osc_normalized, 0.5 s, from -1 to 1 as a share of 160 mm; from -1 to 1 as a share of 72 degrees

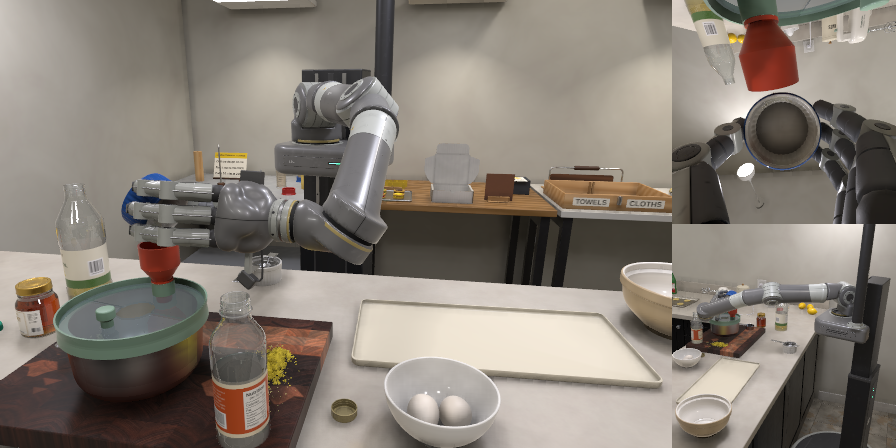R 760 45 278, 11 -99 3, 97 12 21, 82, tips 0 -55 176, 30 43 178, 0 50 178, -30 41 178. Base. Camera 1283 506 445, -90 -33 -28, -35 94 0

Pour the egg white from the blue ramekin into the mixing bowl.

[0.002, -0.088, 0.021, 0.219, -0.002, -0.001, 0.12, 0.000, 0.000, 0.000, 0.000, 0.000, 0.000, 0.000, 0.000, 0.000, 0.000, 0.000, 0.000, 0.000, 0.000, 0.000]
